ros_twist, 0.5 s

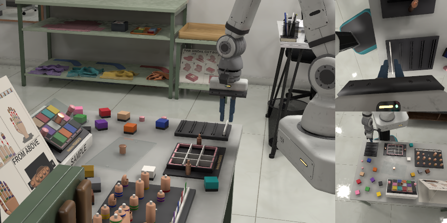R 285 -218 44, 0 1 -100, 93 -36 0, 16. Camera 744 1344 606, -16 -93 -32, -99 16 3

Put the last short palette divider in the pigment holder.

twist: {linear: {x: 0.002, y: -0.001, z: -0.041}, angular: {x: 0.00, y: 0.00, z: 0.00}}
gripper: {position: 0.013}
